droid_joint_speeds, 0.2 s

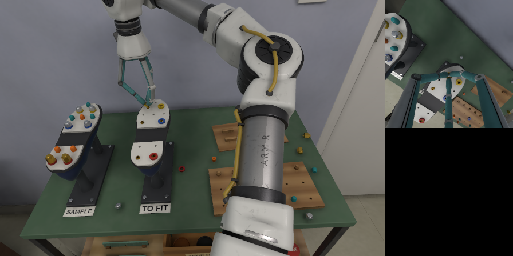R joints 134 20 -92 66 -71 104 -51, 664 -23 187, 0 0 -100, 17 -99 0, 7, tips 0 -8 199, 8 5 199, -11 6 199. Torso joints 124. Base. Camera 87 -177 590, 74 3 -67, -2 -100 -6

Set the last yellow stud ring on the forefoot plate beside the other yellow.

[-0.01, 0.01, 0.00, 0.02, -0.01, -0.02, 0.01, 1.00, 0.000, 0.000, 0.000, 0.000, 0.000, 0.000, 0.000, 0.000, 0.000, 0.000, 0.000, 0.000, 0.00]
